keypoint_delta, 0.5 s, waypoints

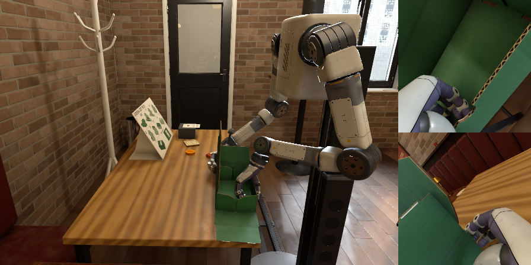R 113 549 1105, 24 23 -94, -96 -5 -26, 49, tips 15 20 124, 20 83 125, 4 85 125, -13 86 121, -27 81 111. L 205 592 907, 21 93 -31, 94 -29 -21, 31, tips 15 -20 124, 21 -61 123, 4 -71 125, -13 -65 122, -28 -67 109. Base. Camera 1413, 0 33 95, 100 0 0

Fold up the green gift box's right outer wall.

R501498486506500503498499499t500494500i501497500m500498500r500499500l500499498 L498504500507497498499501500t500497500i501495501m500498499r500500500l500500500 B500500500
